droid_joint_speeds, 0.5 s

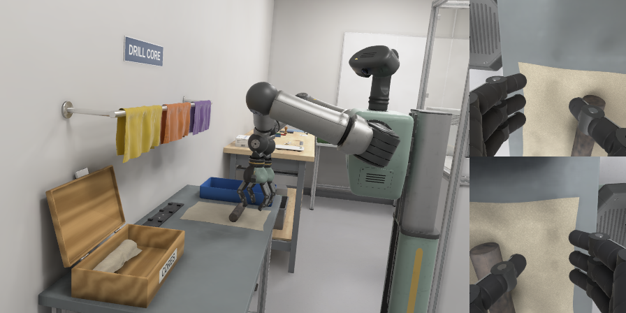R joints 110 43 -120 120 -69 4 -17, 452 -215 60, 1 0 -100, -100 -2 -1, 44, tips 0 -32 145, 23 30 147, 0 30 147, -23 30 146. L joints 109 6 -110 103 -68 15 7, 452 -25 95, 0 0 -100, 100 2 0, 44, tips 0 31 145, 23 -30 147, 0 -30 146, -23 -30 147. Torso joints 697. Base. Camera 209 1459 534, 21 -96 -17, -97 -23 7

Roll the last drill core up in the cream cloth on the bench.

[-0.03, 0.00, -0.01, 0.00, 0.02, -0.03, 0.00, 0.65, 0.000, 0.000, 0.000, 0.000, 0.000, 0.000, 0.000, 0.000, 0.000, 0.000, 0.000, 0.000, -0.17, -0.21, -0.06, -0.21, 0.06, -0.09, 0.02, 0.65, 0.000, 0.000, 0.000, 0.000, 0.000, 0.000, 0.000, 0.000, 0.000, 0.000, 0.000, 0.000, 0.000, 0.000, 0.000, 0.000]
